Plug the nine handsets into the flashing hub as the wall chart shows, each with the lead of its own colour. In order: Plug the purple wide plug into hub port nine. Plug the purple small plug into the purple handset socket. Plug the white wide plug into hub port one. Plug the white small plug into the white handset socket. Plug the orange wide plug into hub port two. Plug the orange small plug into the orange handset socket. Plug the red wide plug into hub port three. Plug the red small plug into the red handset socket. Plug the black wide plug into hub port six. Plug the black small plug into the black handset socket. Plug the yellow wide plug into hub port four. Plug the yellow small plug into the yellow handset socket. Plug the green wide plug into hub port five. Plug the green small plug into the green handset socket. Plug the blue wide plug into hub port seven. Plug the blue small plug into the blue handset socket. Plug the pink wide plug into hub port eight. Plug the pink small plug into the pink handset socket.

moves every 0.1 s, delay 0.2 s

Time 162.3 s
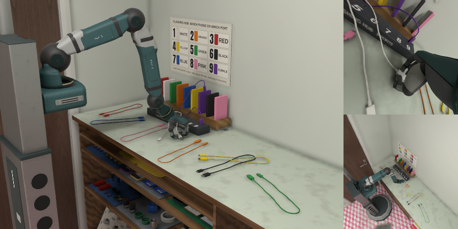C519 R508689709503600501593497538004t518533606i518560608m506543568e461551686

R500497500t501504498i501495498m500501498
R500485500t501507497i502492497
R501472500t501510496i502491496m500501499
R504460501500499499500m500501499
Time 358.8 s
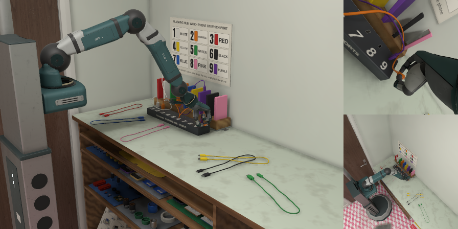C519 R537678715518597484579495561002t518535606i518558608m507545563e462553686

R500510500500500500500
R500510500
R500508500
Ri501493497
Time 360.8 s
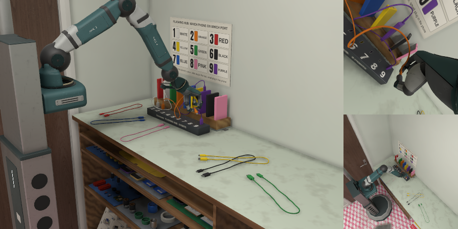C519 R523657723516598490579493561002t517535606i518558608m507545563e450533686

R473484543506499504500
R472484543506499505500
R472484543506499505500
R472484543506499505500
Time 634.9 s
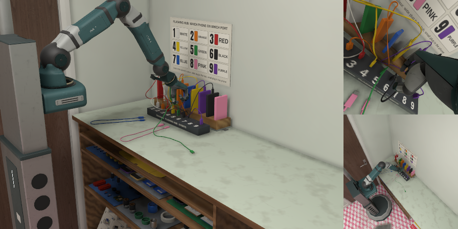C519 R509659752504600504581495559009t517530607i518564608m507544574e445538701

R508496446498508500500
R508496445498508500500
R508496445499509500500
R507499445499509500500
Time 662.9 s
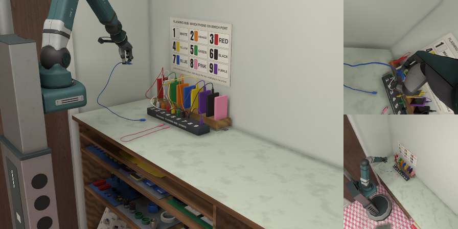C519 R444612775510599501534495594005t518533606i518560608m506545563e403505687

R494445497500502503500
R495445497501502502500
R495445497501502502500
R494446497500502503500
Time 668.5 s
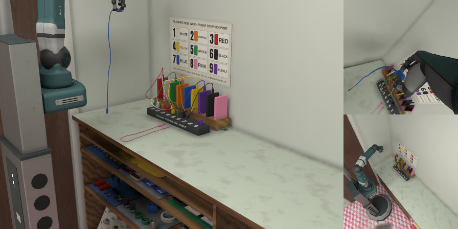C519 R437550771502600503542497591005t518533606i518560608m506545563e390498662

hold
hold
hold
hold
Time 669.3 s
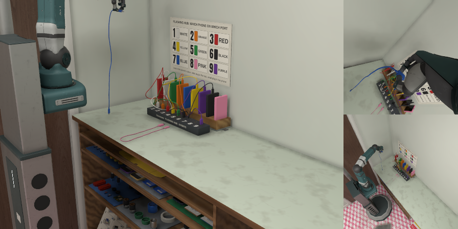C519 R437550771502600503542497591005t518533606i518560608m506545563e390498662

hold
hold
hold
hold
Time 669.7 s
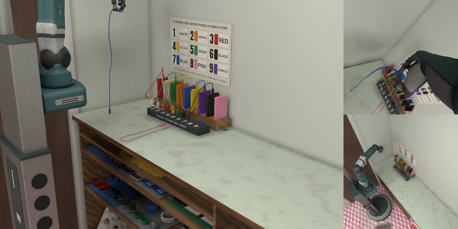C519 R437550771502600503542497591005t518533606i518560608m506545563e390498662

hold
hold
hold
hold
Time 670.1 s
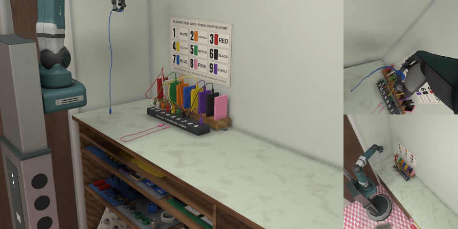C519 R437550771502600503542497591005t518533606i518560608m506545563e390498662

hold
hold
hold
hold
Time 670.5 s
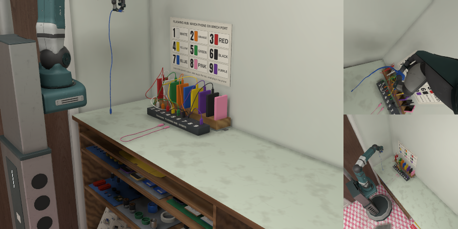C519 R437550771502600503542497591005t518533606i518560608m506545563e390498662

Rt500508497i502489494
hold
hold
hold
hold
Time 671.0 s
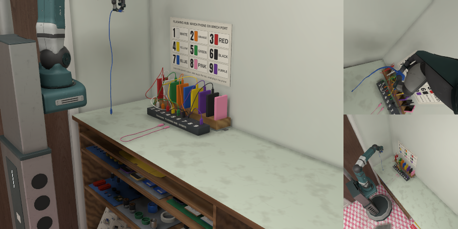C519 R437550771502600503542497591005t518533607i518559608m506545563e390498662

hold
hold
hold
hold
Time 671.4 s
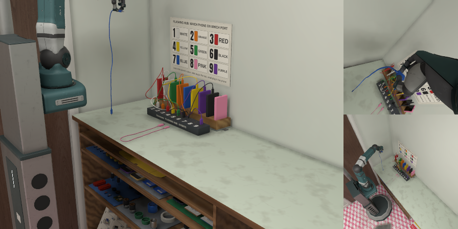C519 R437550771502600503542497591005t518533607i518559608m506545563e390498662

hold
hold
hold
hold
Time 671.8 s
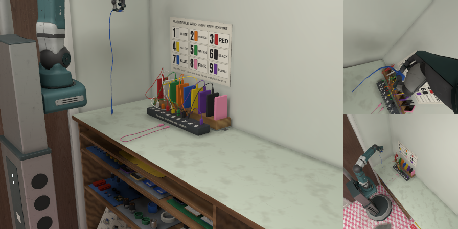C519 R437550771502600503542497591005t518533607i518559608m506545563e390498662

hold
R514500492500504500500
R528500484500508500500
R538500479500510500500
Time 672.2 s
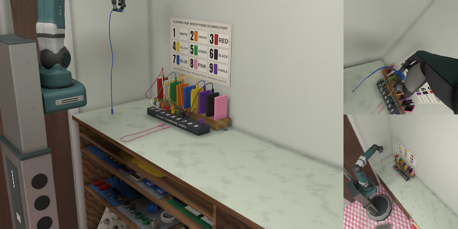C519 R439551770502600503544497590005t518533607i518559608m506545563e390498662

R543500476500511500500
R545500473500512500500
R546499471500512500500
R546499469500512499500
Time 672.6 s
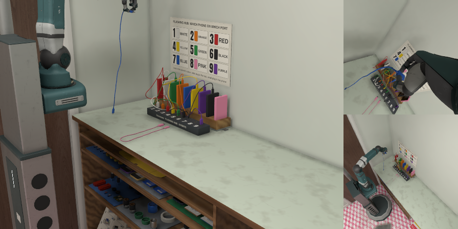C519 R456551761501600503558497581005t518533607i518559608m506545563e391498661

R545500468500511499500
R544500466499512499500
R543500464499512500500
R541500463500512500500
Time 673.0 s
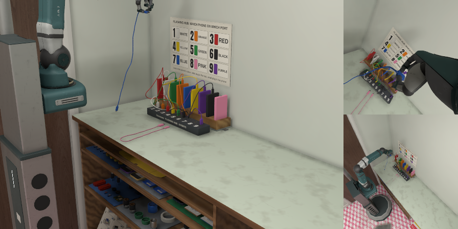C519 R472551750502600503570497572005t518532607i518559608m506545563e392498661

R540500462500511499500
R539500460500511499500
R538500459499511499500
R537500457499511500500
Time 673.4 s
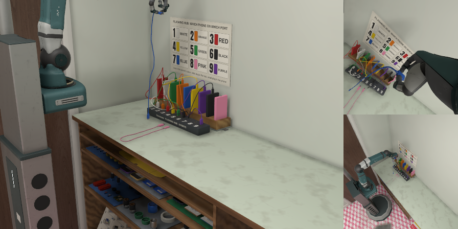C519 R491551734503600502582497557005t518532607i518559608m506545563e395498662

R535500456500512500500
R532500455500511499500
R531499455499509499500
R529499456497507499500
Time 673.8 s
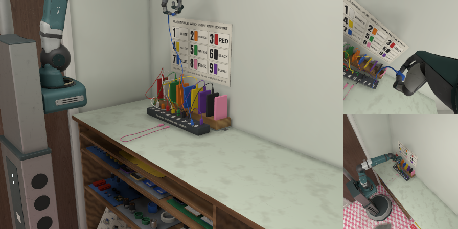C519 R505551716503600502591497542005t518532607i518559608m506545563e399499662

R527500456497506498500
R525500456496504497500
R522500456494502497500
R520500457493501497500
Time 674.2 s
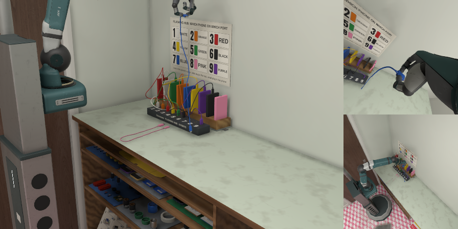C519 R516550699505600497594496534005t518532607i518559608m506545563e403499661

R520499458493500497500
R519499459493500498500
R517500461493499498500
R514500466494499498500
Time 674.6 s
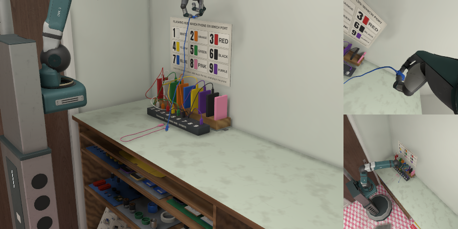C519 R525550681509599488594496534005t518532607i518559608m506545563e407500660

R511500473495500499500
R506500484497500499500
hold
hold
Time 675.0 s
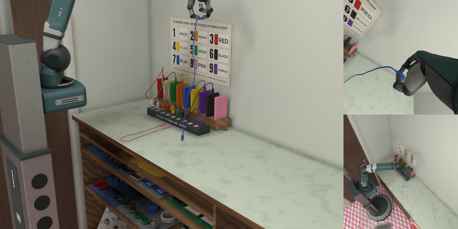C519 R530550670510598481594497535005t518532607i518559608m506545563e410501659

R500499499
hold
hold
hold
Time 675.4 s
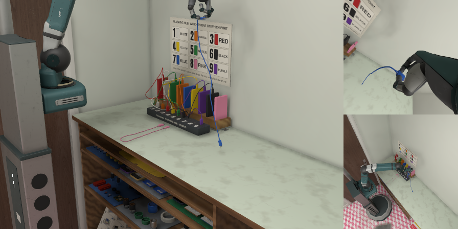C519 R530550670511598481594496535005t518532607i518559608m506545563e410501659

R495510510500498500500
R490520520500496500500t500510496
R486524528500495500500i502489493
R484522532501495501500
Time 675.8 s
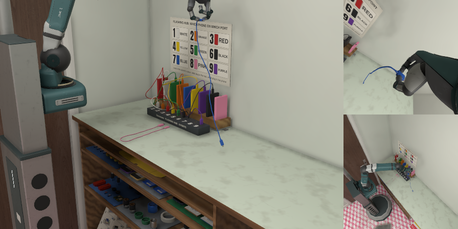C519 R528555674512598481592496538005t518533607i518559608m506545563e409500659

R482519537502495501500
R480516541503495501500
R478514543504495502500
R478513544504495502500
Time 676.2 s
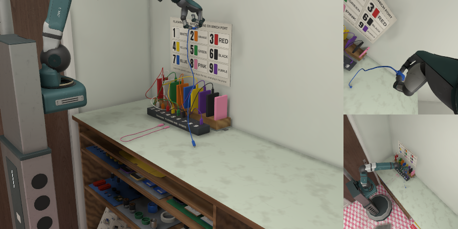C519 R522562686512598484590496544005t518533607i518559608m506545563e406500660

R479512544504495502500
R479513544504495502500
R478513544504495502500
R477514544504495503500
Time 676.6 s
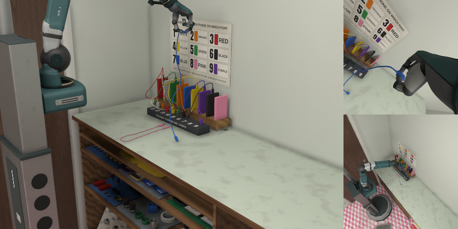C519 R512569706510599490586496551005t518533607i518559608m506545563e402499662

R478517544503495503500
R479521543503495502500
R480527541503495502500
R480532538503496502500
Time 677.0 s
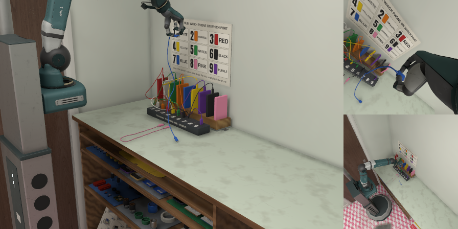C519 R502576724507600496582497557005t518533607i518559608m506545563e403500665

R482537535503496502500
R484540533502496501500
R487543530502496501500
R492545524
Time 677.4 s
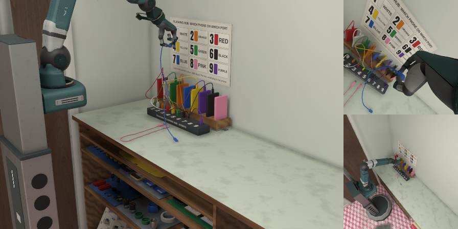C519 R496589737505600499579497562005t518533607i518559608m506545563e406501670

R504546511501499499500
R516546498499500498500
R525541487498501497500
R531536480497501496500
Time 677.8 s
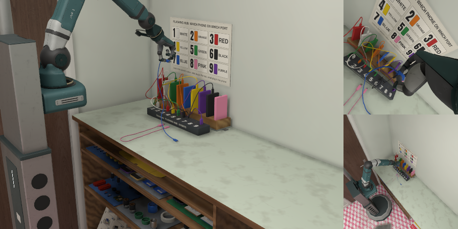C519 R495609745505600500576496564005t518533607i518559608m506545563e415505678

R532534476497501496500
R533535475497502496500
R534534475497502496500
R534534474496501496500
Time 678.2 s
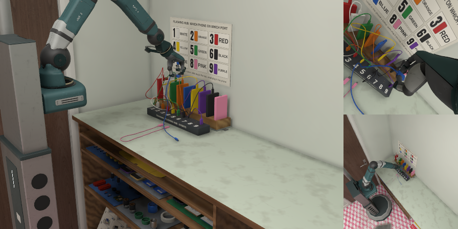C519 R508625736509599496577495563005t518533607i518559608m506545563e427512683

R534533474496501496500
R533534475496501496500
R533535475496501497500
R532536476496501497500
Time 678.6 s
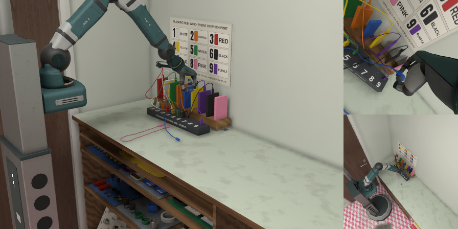C519 R524642725515598489578495562005t518533607i518559608m506545563e444525684

R526541480497500497500
R519545485498500497500
R511545490
R505542496
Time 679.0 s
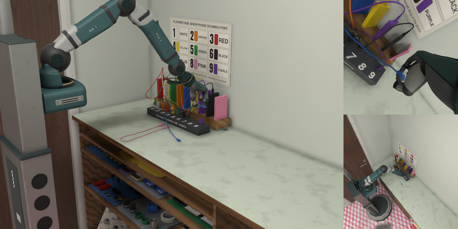C519 R536659717518597485579495562005t518533607i518559608m506545563e455539684

R502535498
R500526499
R500514500500500500500
R500504500
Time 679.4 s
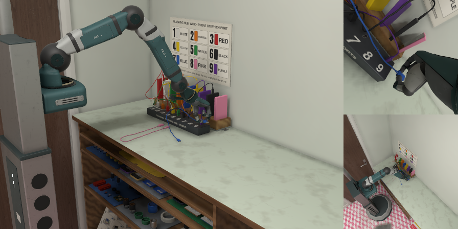C519 R537673716518597484579495561005t518533607i518559608m506545563e460549685

hold
hold
R500500500
R500501500t500509495i502490494
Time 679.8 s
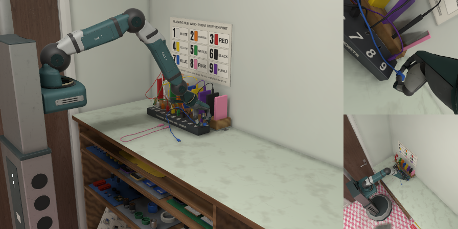C519 R537676716518597484579495561005t518533607i518559608m506545563e461552686

R500506500t500508496i502491495
R500512500
R500514500t500507497i502492495
R500512500
R500510500
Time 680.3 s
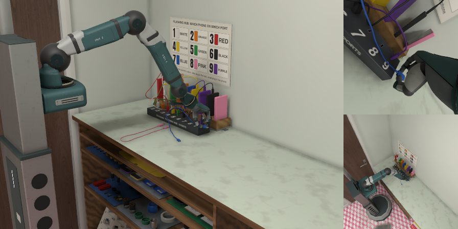C519 R537679716518597484579495561005t518533607i519559608m506545563e462554686

R500510500t501506497
R500511500i501493496
R500509500
R500502499
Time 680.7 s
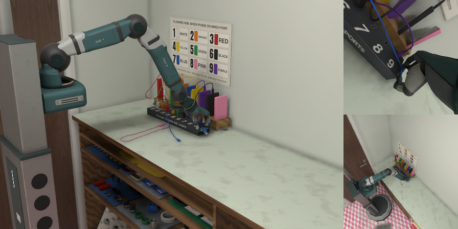C519 R537683716518597484579495561005t517533607i519559608m506545563e463557686

R500495499
R500488499
R500482499
R501480499
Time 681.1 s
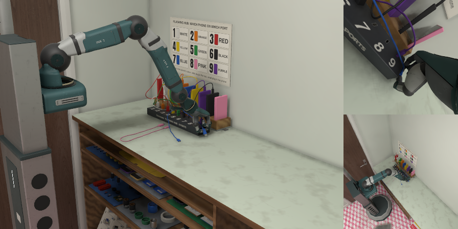C519 R537684716518597484579495561005t517533607i519559608m506545563e464559686

R501481499
R500488500
hold
hold
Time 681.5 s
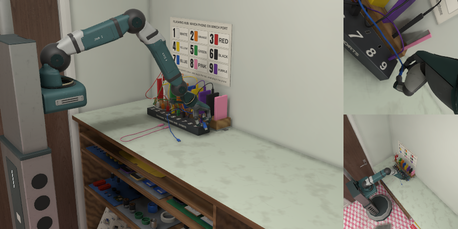C519 R537675715519597484579495561005t517533607i519559608m506545563e461551685

hold
R489489503501500501500t501509496i501491495
R478479508502501502500t501510495i501490494
R472478516504501502500
R470485525505501503500
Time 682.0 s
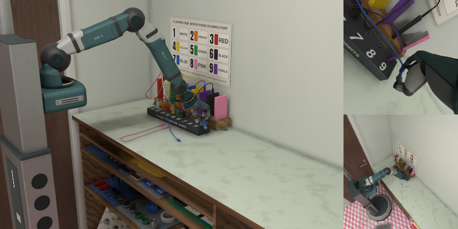C519 R535674716518597485579495561005t517533607i519559608m506545563e460549686

R471492530505500504500
R473497533505500505500
R478501534504500504500
R483505532504499503500
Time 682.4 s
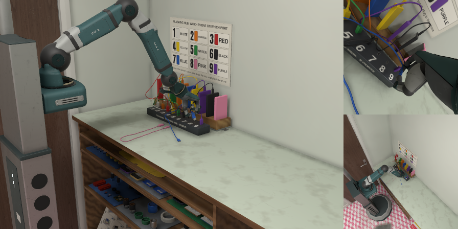C519 R523667725514599491580494560005t517533607i518559608m506545563e454541689

R489508529503499502500
R494508524502498502500
R498505515
R499502506
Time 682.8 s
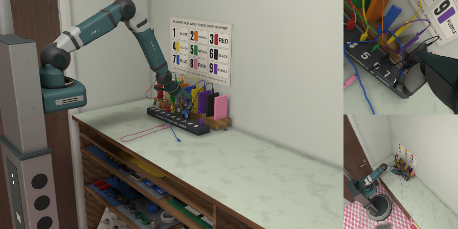C519 R515669738509600497579495561005t517533607i518559608m506545563e451542696

hold
hold
hold
hold
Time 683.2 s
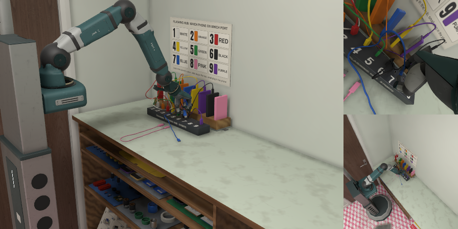C519 R515670742508600497579495562005t518532607i518559608m506545563e451544698

R503503503
R506506507
R508507508
R508505508
R507503506
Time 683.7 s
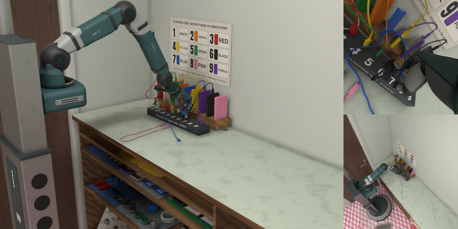C519 R516671744508600497579495562005t518532607i518559608m506545563e452546699

R506502506
R504501507501500500500
R501501507
hold
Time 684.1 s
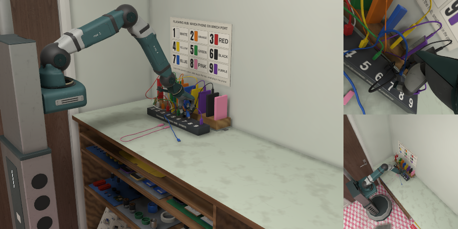C519 R519673747508600498578495562005t518532607i518559608m506545563e453549700

hold
hold
R499502501t501513493i502488493
R498505503i503487493
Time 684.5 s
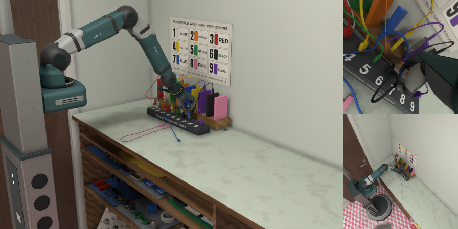C519 R519673749508600498578495562005t518532607i518559608m506545563e453550701

R499506502
R501505500
R502503498t502514493
R502503497
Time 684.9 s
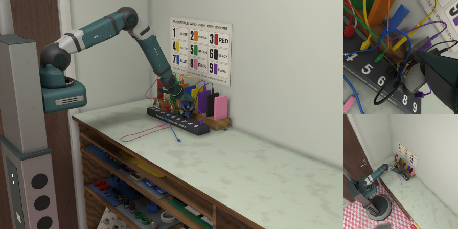C519 R519675749508600499578495562004t517533606i524558608m506545563e453551701

R503503496
R503502496
R504501495499500500500
R504501495
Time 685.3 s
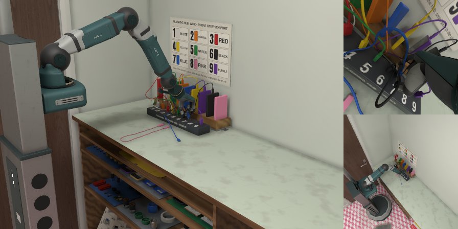C519 R519675748508600498578495562003t517533607i525558608m506545563e453551701

hold
hold
hold
R500500500t502512494i495489494
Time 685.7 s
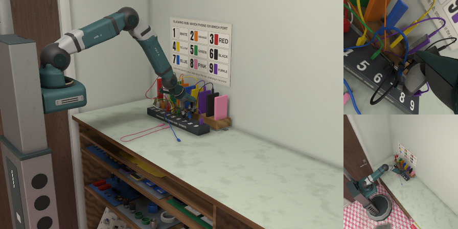C519 R520675747508600498578495562003t517533607i525558608m506545563e454551700

R499498501t502511495i495490495
R498497502t502510495
R498496503
R498496503501500500500
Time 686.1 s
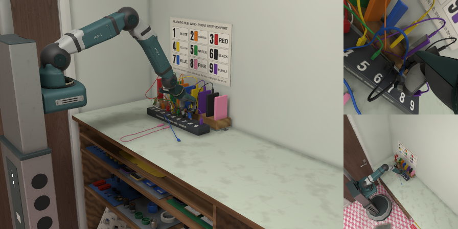C519 R520675747508600498578495562004t517533607i518559609m506545563e454551700

R498497503
R498498502i502490495
Rt501510495
hold
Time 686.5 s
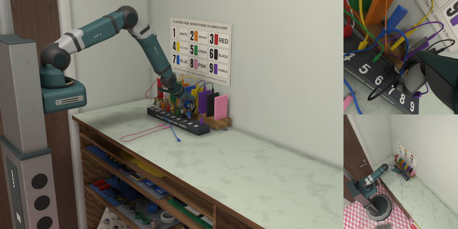C519 R519673749508600499578495562004t517533607i518559609m506545563e453550700

hold
R500502501500500501500
R499505502
R499505502
